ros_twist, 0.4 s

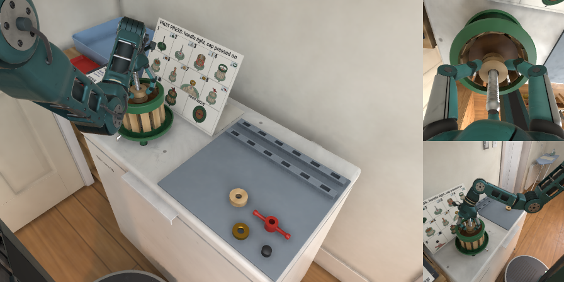R 401 374 172, 0 0 -100, -20 -98 0, 46, tips 0 -32 152, 27 16 152, -27 16 152. Base. Camera 88 -459 789, 42 57 -71, 81 -59 1

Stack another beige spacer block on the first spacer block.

twist: {linear: {x: 0.001, y: 0.000, z: -0.008}, angular: {x: 0.00, y: 0.00, z: 0.00}}
gripper: {position: 0.041}
thumb: {thumb_x: 0.000, thumb_y: -0.021, thumb_z: 0.005}
index: {index_x: 0.025, index_y: 0.019, index_z: 0.009}
middle: {middle_x: -0.025, middle_y: 0.018, middle_z: 0.009}
cmd_vel: {linear: {x: 0.000, y: 0.000}, angular: {z: 0.000}}
